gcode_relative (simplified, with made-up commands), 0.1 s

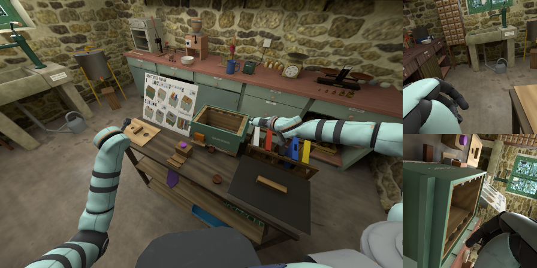R 576 -348 1115, 75 -33 -58, 41 91 1, 24, tips 13 14 105, 13 64 105, 5 37 62. L 497 300 1135, 57 -5 -82, -19 -98 -7, 23, tips 14 -14 91, 14 -64 91, 5 -36 62. Base. Head -6 45. Camera 75 -10 1565, 70 -8 -71, -11 -99 0

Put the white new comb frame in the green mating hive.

T1 G91 G1 X4.7 Y-13.6 Z-10.0 A-0.2 B0.1 C-0.6 S23.5
T2 G91 G1 X0.0 Y0.0 Z0.0 A0.0 B0.0 C0.0 S23.6
